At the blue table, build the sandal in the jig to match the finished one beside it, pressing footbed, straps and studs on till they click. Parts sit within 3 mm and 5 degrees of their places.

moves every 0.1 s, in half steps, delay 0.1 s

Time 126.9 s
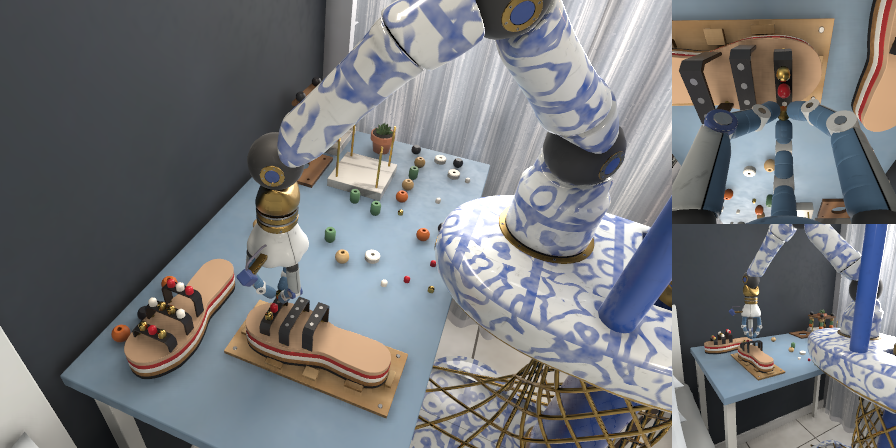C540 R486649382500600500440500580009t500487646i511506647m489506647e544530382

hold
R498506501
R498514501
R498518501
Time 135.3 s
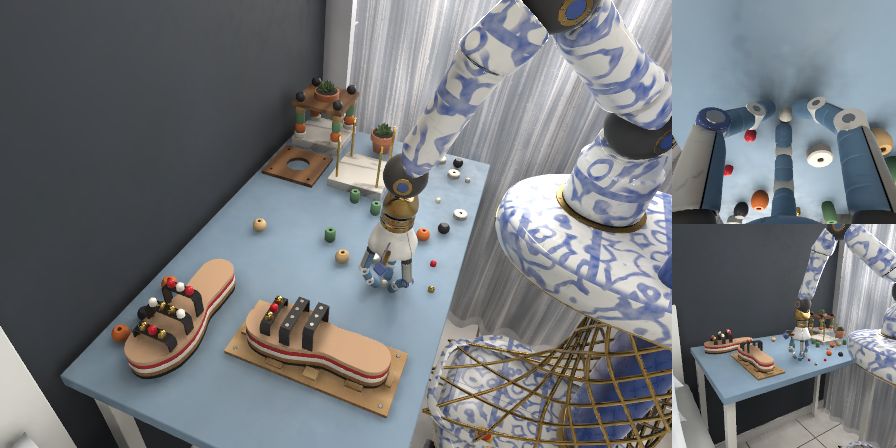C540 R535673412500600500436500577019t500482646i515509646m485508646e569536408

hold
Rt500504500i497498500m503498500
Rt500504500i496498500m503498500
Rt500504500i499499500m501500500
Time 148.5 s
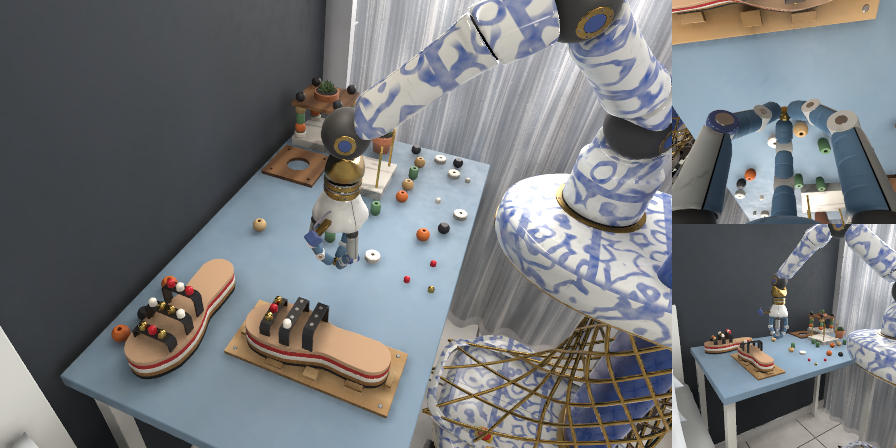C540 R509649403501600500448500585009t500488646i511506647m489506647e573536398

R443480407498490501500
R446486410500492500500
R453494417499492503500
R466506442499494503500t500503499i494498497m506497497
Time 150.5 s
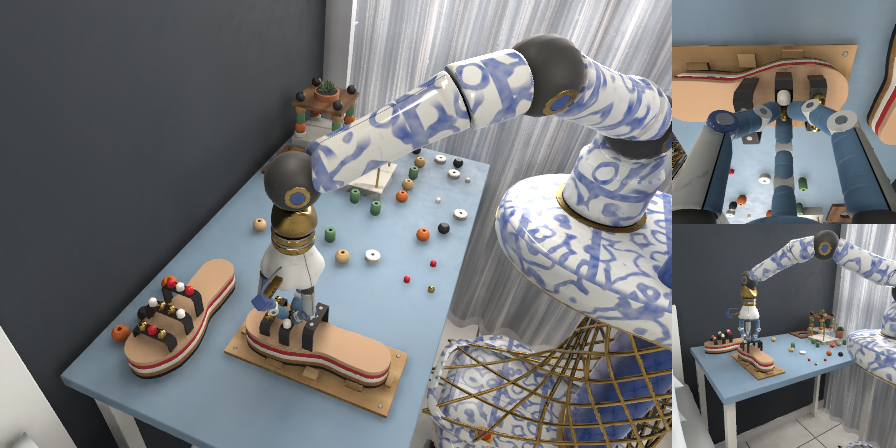C540 R492650372500600500440500580008t500488646i511506646m490506646e565555389

R503500501i460478453m540478452
R502512499t500531473i462478454m538478455
R502520499t500527478i466479461m534480462
R502526499t500493505i505502503m496502504
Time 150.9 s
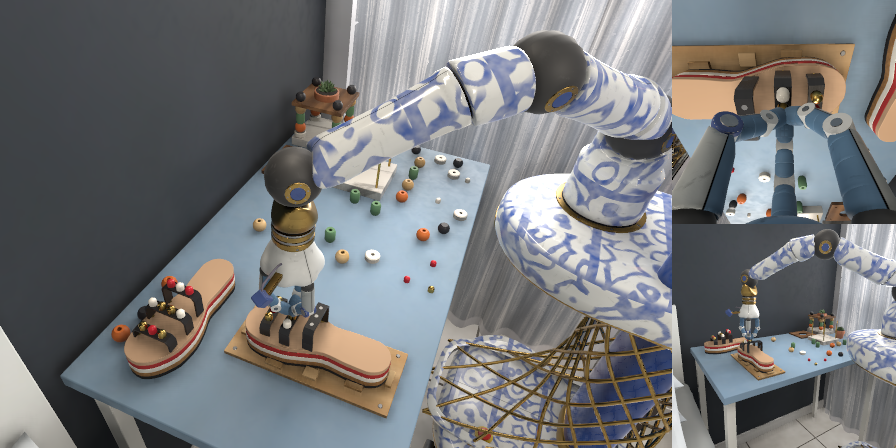C540 R491649372499600500440500580000t500496642i505504643m495504643e565554389

R502532499t500496504m498500504
R502534499t500497504
Rt500496502m497501505
hold
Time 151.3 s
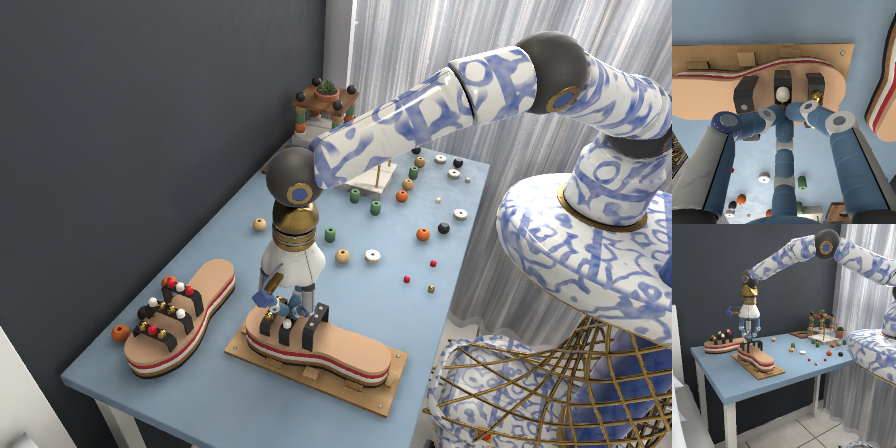C540 R492649373499600500440500580000t500493645i509505646m496503642e565555389

hold
R501524497t500490501i505503500m488506505
R501516497t500485502i507504500m482510506
R501508496t500486501m478511507
R501498497t500495500m477512508
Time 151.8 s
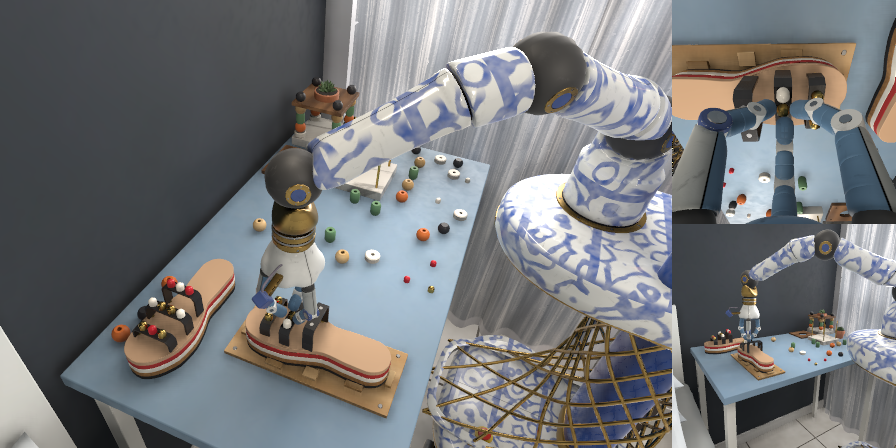C540 R492649373499600500440500580010t500483646i513508646m495504640e565555389

R500494500t500502499m490505503
Rt500503500m502499499
Rm507497499
Rm506497499
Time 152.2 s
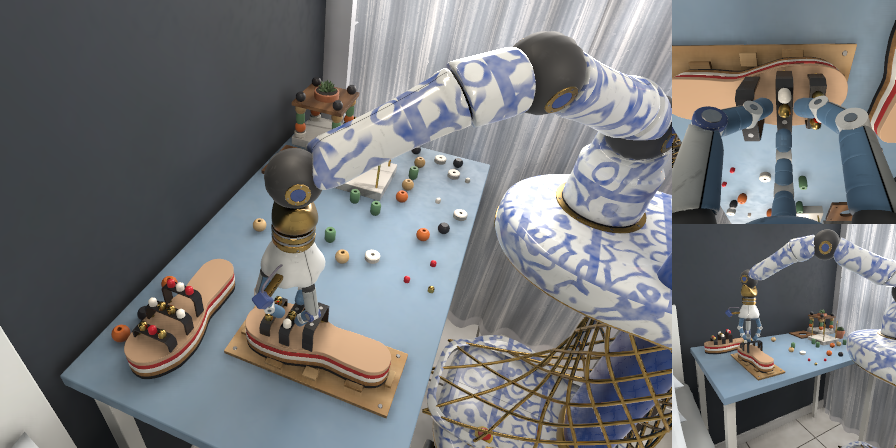C540 R492649372500600500440500580027t500480646i517510646m478512647e565555389

hold
hold
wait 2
R500484500
R505472503
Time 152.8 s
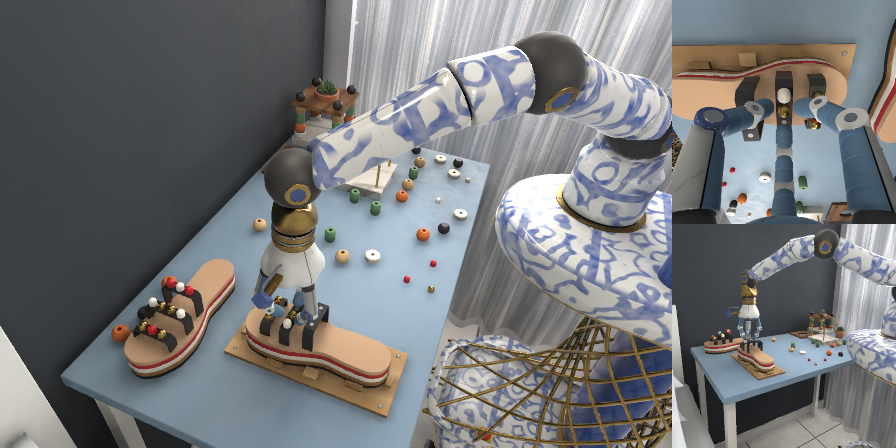C540 R492649372500600500440500580024t500480646i517510646m483510647e565554389

R523468513
R547476526500498500500
R571492541
R587512551e549434507
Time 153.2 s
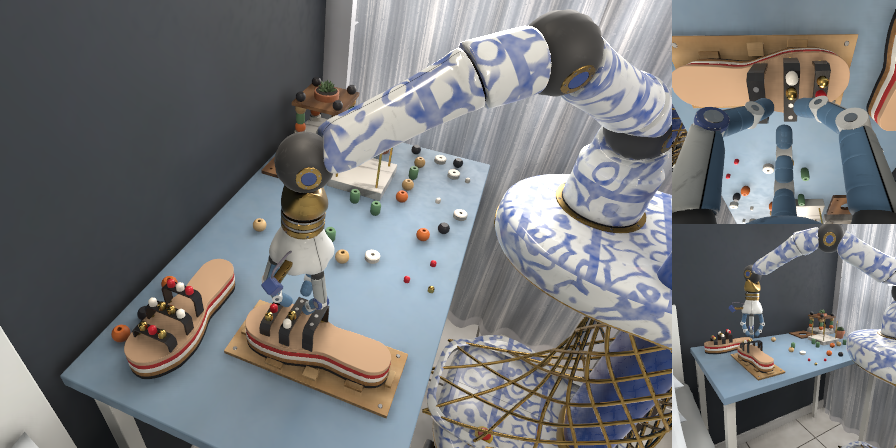C540 R496643375500600500439500579024t500480646i517510646m483510647e569547390

R594524553501498497500
R596530554
R596534554
R596536552
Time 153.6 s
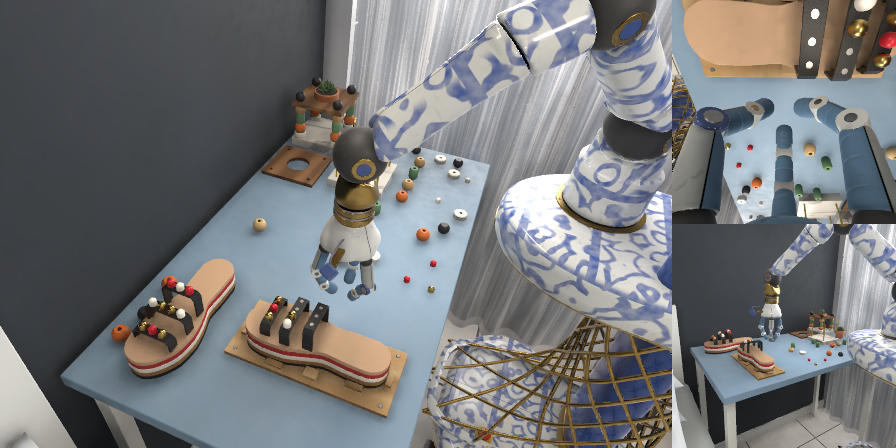C540 R515647385500600500438500579024t500480646i517510646m483510647e579534393

R594536553499498498500
R595536554
R594536553
R594536553502498499500
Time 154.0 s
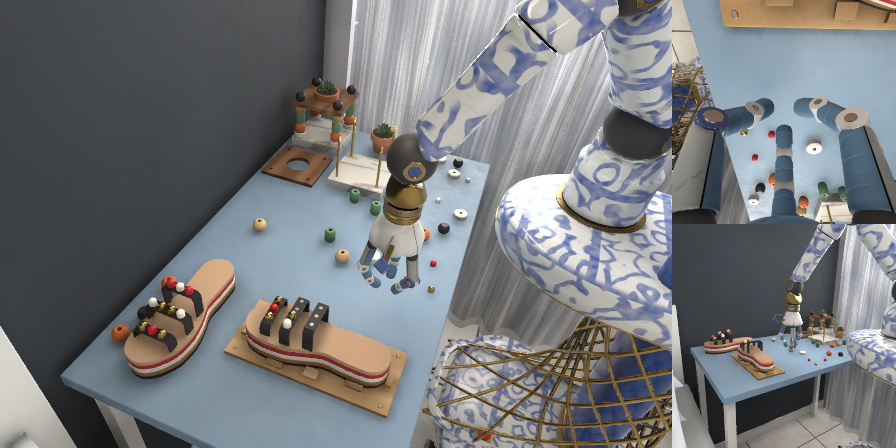C540 R535655396500600499437500578024t500480646i517510646m483510647e584526399

R588534548
R579532545
R558524535
R539514523
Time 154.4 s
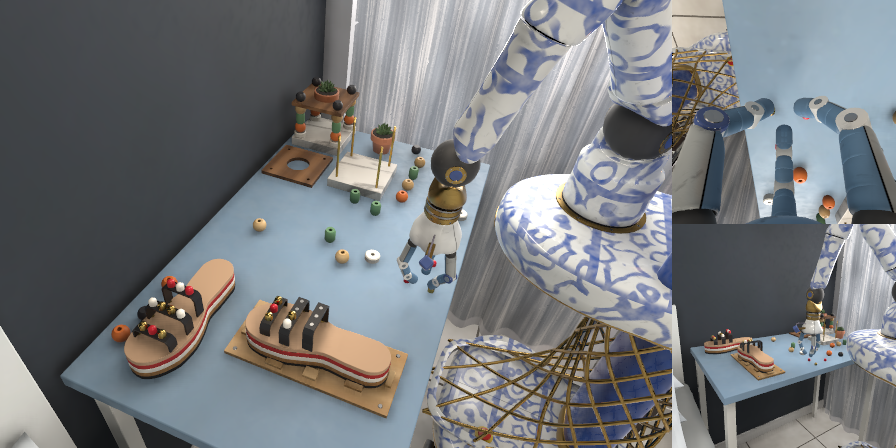C540 R553662407500600500437500577024t500480646i517510646m483510647e584523405

R520506510
hold
hold
hold
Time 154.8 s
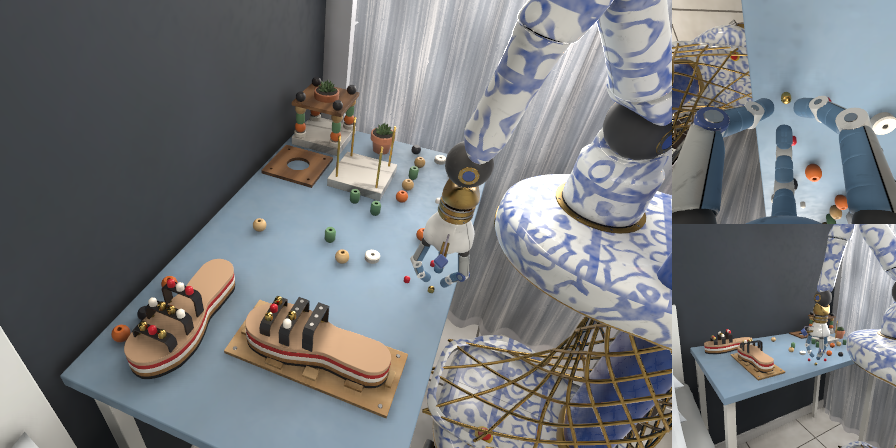C540 R559664410500600500437500577024t500480646i517510646m483510647e583523408

R498510501
R498520501
R498532501
R499538503
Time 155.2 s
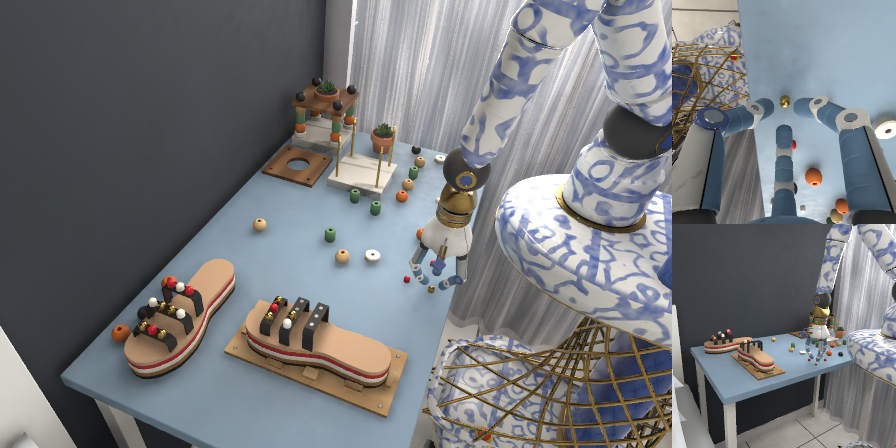C540 R558667410500600500437500577024t500480646i517510646m483510647e581525408

R499536503
R498526501
R500514500
Rt500502500i498499500m502499500
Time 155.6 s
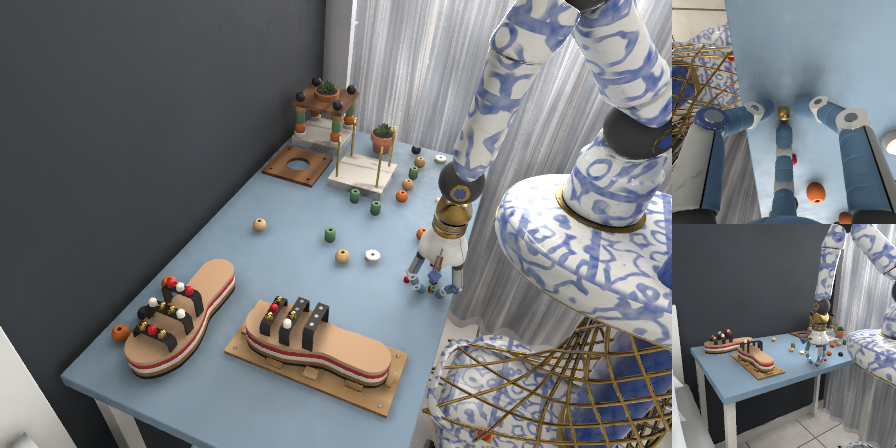C540 R558672410500600500437500577023t500480646i517510646m483510646e575530409

Rt500504500i496498500m504498500
hold
R500508500t500504500i496498500m503498500
Rt500504500i496498500m503497500
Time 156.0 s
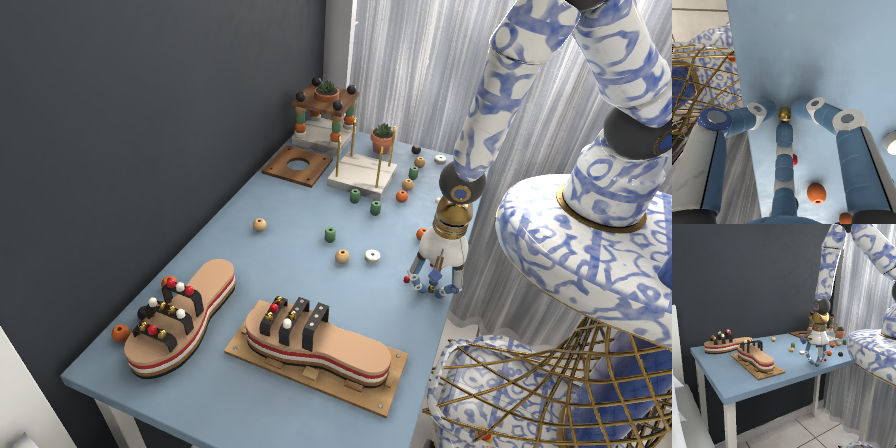C540 R558672410500600500437500577017t500483646i514508646m486509646e575530410

R498508501500500500500t500504500i497498500m503498500
Rt500504500i497497500m503498500
Rt500504500i497498500m503498500
Rt500502500i501500500m499500500
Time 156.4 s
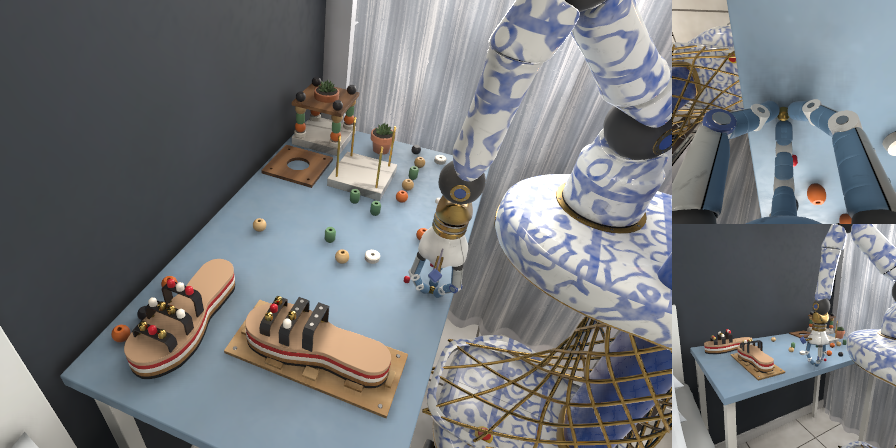C540 R558672410501600500437501577011t500486646i511507646m488507646e575530410

Rt500502498i497498498m503498498
Rt500503498i496497497m504498497
Ri496497498m504497498
R501506502m504498499
hold
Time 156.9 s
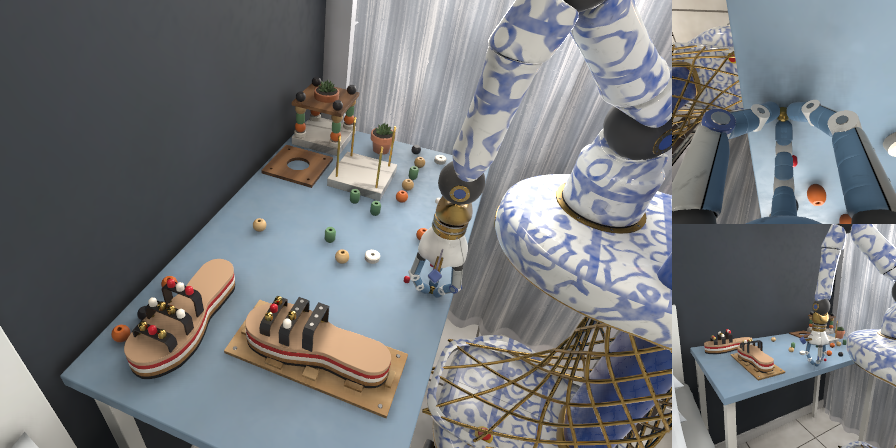C540 R558673410501600500437501577009t500486645i510506645m489506645e574530410

hold
R499492503
R496476499
R477458489
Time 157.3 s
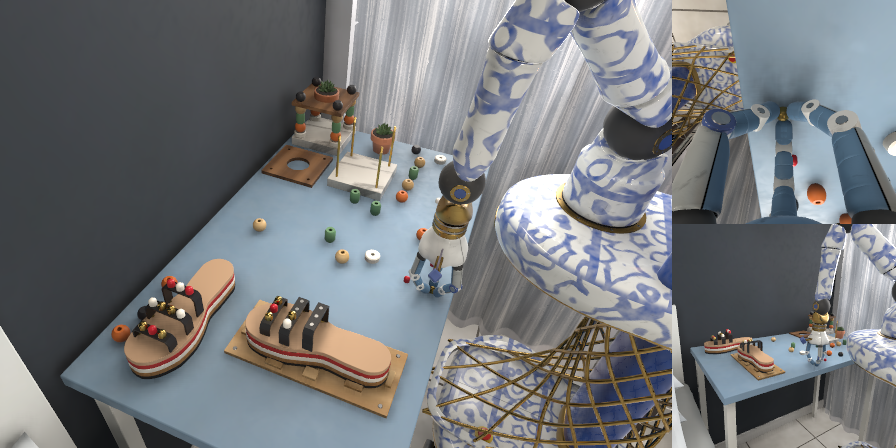C540 R558672410500600500437500577009t500486646i510506646m489506646e575530410

R456446475
R431450464
R416456457
R408462453500502500500
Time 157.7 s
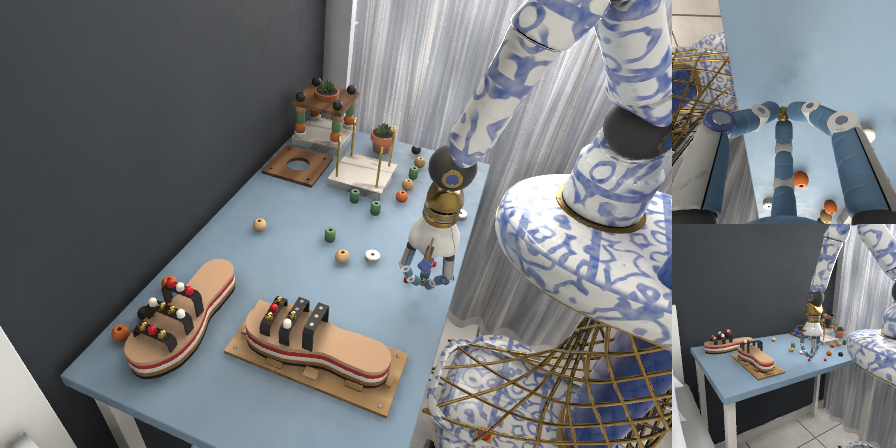C540 R550663405500600500437500577009t500486646i510506646m489506646e582525404

R407462451
R409462451
R409462451
R407464451501502502500
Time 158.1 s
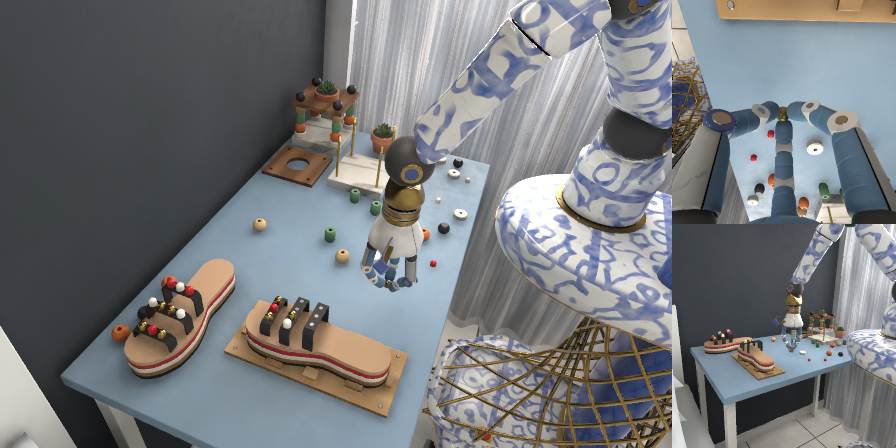C540 R531655395501600500437501578009t500486646i510506646m489506646e582529397

R408464453
R408466453
R407470451
R410480452498502501500
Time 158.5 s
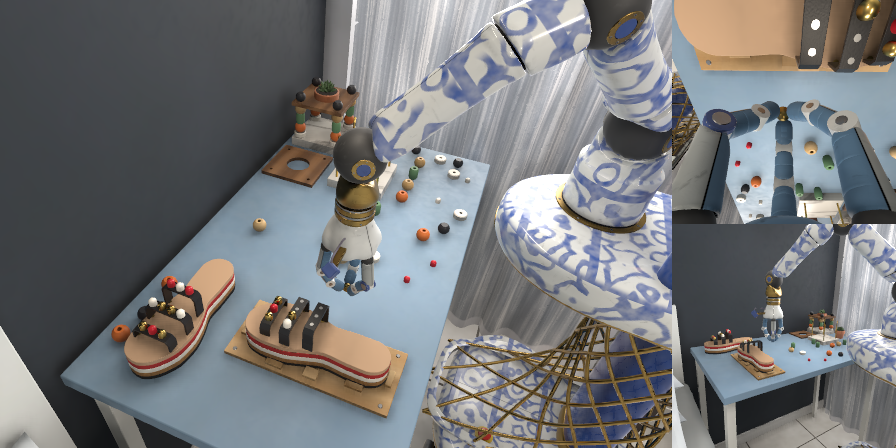C540 R511647385501600500438500579009t500486646i510506646m489506646e576536393

R418490458
R444504472
R469514483
R487512494
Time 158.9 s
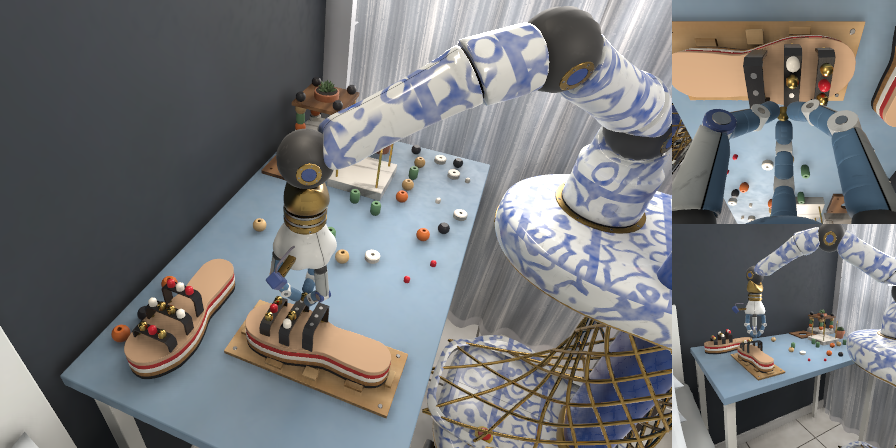C540 R495645377501600500439501579009t500486646i510506646m489506646e568549391

hold
hold
hold
R498506501
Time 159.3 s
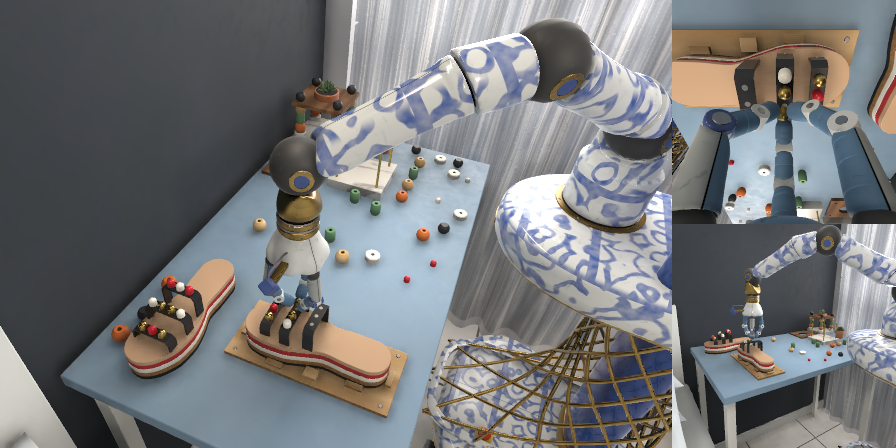C540 R493647376501600500439501579009t500486646i510506646m489506646e566551391

R498512501
R498516501i496499498m503497498
R500514500
hold
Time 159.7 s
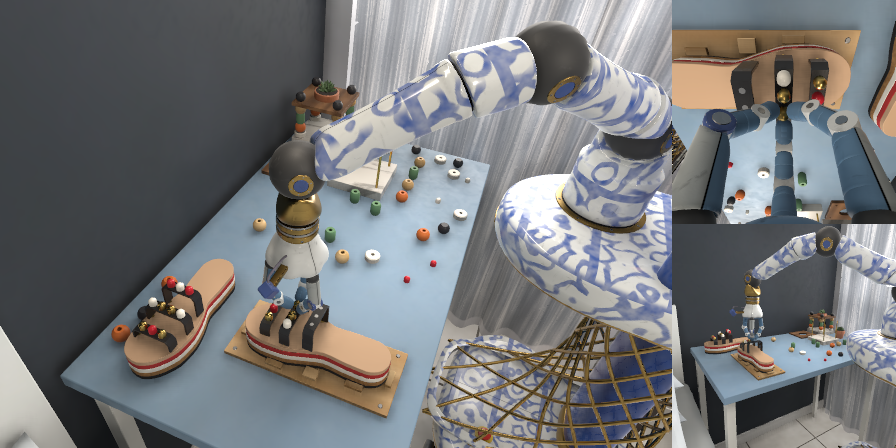C540 R493649376501600500439501579009t500486646i510506646m489506646e566552391

hold
R500500500i498498499
Rt500502499
Rt500505498i495496497m507496496
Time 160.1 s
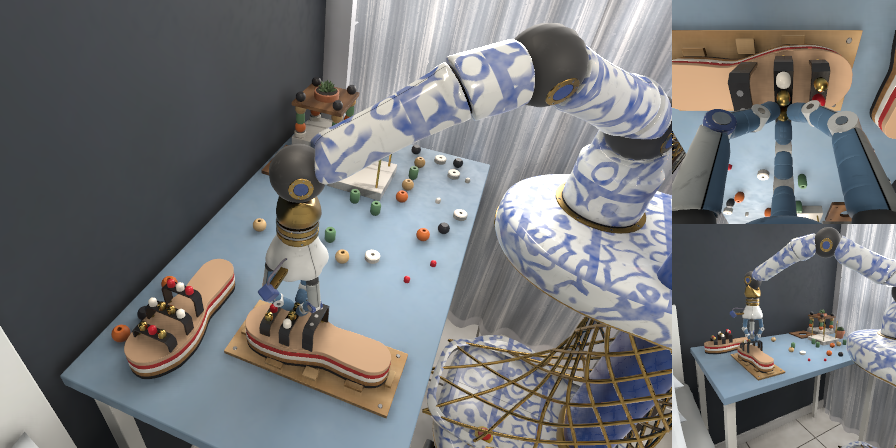C540 R493650376500600500439501579009t500487646i510507646m489506646e565553391

R500496500t500514493i483490489m518490488
R500494500t500524486i472483478m529483476
Rt500528481i468481470m534481469
Rt500522484i472483473m530483473
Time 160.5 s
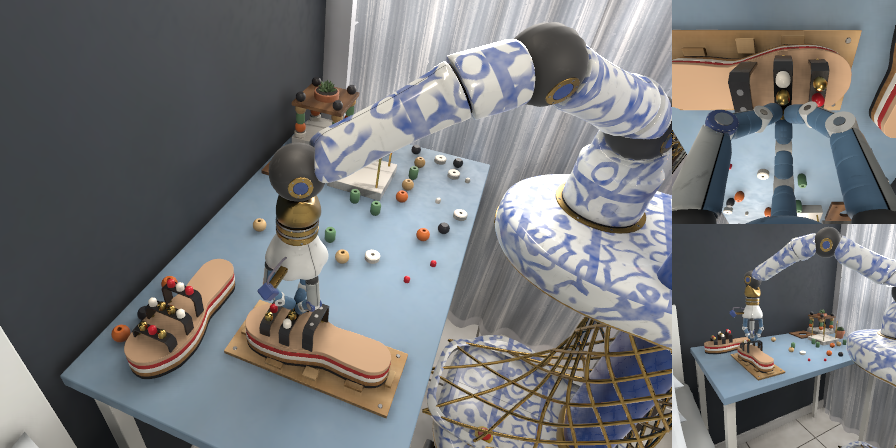C540 R493649376500600500439501579000t500492643i506504644m492504644e566552391

R502512499t500519486i474484476m527485476
R499522498t500515490i479487482m522488482
R499528498t500511493i483489487m518490487
R501532497t500492504i503501504m494504504
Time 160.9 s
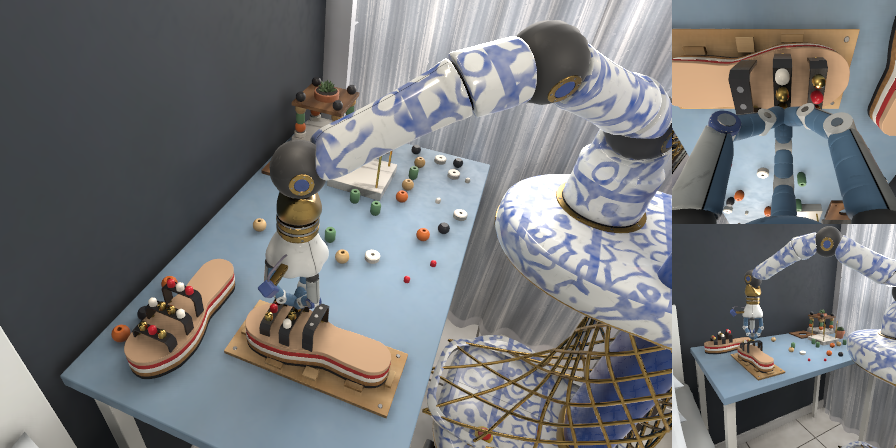C540 R493649377500600500439500579000t500494642i504503642m494503643e566552391

R501534497
hold
hold
Rt500498501
